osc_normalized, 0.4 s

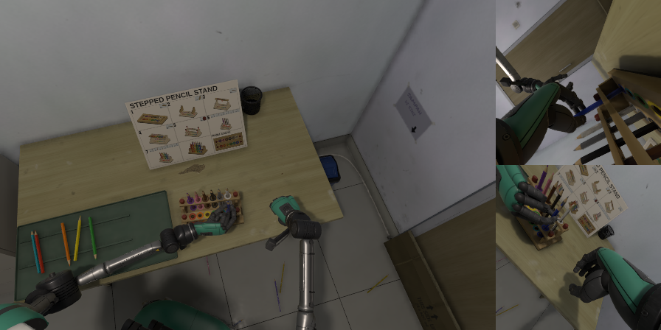R 607 -219 899, 10 -7 -99, 62 78 1, 24, tips 15 27 124, 21 66 125, 4 66 126, -13 67 122, -28 69 110. L 576 -42 876, 99 -11 -9, 11 99 2, 6, tips 15 -36 125, 24 -57 126, 7 -56 126, -11 -43 56, -22 -42 51. Base. Camera 271 -228 1937, 41 16 -90, 37 -93 1

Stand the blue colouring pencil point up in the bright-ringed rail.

[0.000, 0.000, 0.000, 0.000, 0.000, 0.000, 0.50, 0.000, 0.000, 0.000, 0.000, 0.000, 0.000, 0.000, 0.000, 0.000, 0.000, 0.000, 0.000, 0.000, 0.000, 0.000, -0.003, -0.002, 0.000, 0.000, 0.000, 0.000, 0.73, -0.003, 0.039, 0.006, 0.001, -0.031, 0.003, 0.001, -0.035, 0.006, 0.000, 0.000, 0.000, 0.000, 0.000, 0.000, 0.000, 0.000, 0.000]
